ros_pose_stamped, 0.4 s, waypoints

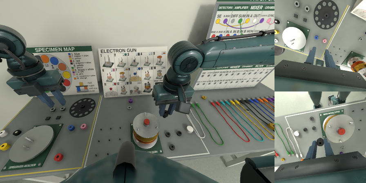R 318 -133 162, 0 -1 -100, -7 100 -1, 24. L 374 270 190, 0 0 -100, 16 -99 0, 29. Base. Camera 112 -7 464, 73 -6 -68, -9 -100 0
right_pose: {position: {x: 0.3185, y: -0.1331, z: 0.1620}, orientation: {x: -0.034, y: 0.999, z: -0.003, w: 0.002}}
right_gripper: {position: 0.0241}
left_pose: {position: {x: 0.3742, y: 0.2704, z: 0.1905}, orientation: {x: 0.997, y: 0.079, z: -0.002, w: 0.000}}
left_gripper: {position: 0.0295}
base: {forward: 0.0000, left: 0.0000, turn_left: 0.000}

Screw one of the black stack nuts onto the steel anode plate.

right_pose: {position: {x: 0.2914, y: -0.0633, z: 0.1881}, orientation: {x: -0.410, y: 0.912, z: -0.002, w: -0.002}}
right_gripper: {position: 0.0003}
left_pose: {position: {x: 0.3743, y: 0.2703, z: 0.1908}, orientation: {x: 0.997, y: 0.081, z: 0.002, w: 0.001}}
base: {forward: -0.0001, left: 0.0003, turn_left: 0.000}
